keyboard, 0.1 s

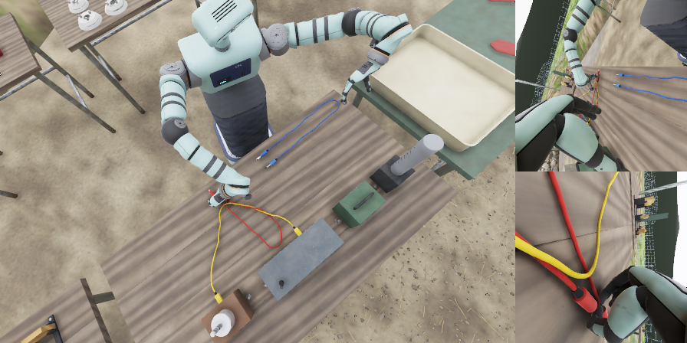R -276 942 245, -40 82 41, -71 0 -70, 0, tips 15 30 90, 16 45 92, 5 36 58. L 282 691 537, 13 94 -32, 92 0 39, 81, tips 13 10 103, 18 -89 104, 3 -90 105. Base. Camera 944, -9 93 35, 100 10 0

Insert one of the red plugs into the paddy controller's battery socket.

R> thumb 0 1 0
